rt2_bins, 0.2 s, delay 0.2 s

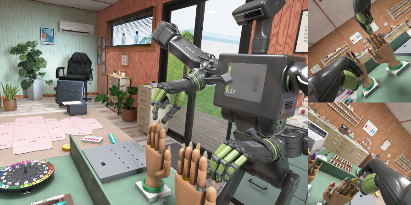R 521 21 1057, 43 -4 -90, 89 -16 43, 7, tips 15 32 124, 16 62 125, 7 45 71, -10 40 65, -22 39 59. L 451 177 940, 63 -19 -75, -72 21 -66, 8, tips 15 -36 124, 21 -58 125, 4 -58 125, -12 -58 122, -28 -60 109. Camera 858 461 1218, -57 -80 -21, -82 57 6

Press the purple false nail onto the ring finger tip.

0 123 114 121 129 135 128 236 128 128 129 128 128 128 128 128 128 128 128 128 128 128 129 128 128 128 128 128 128 235 128 128 128 128 128 128 128 128 128 128 128 128 128 128 128
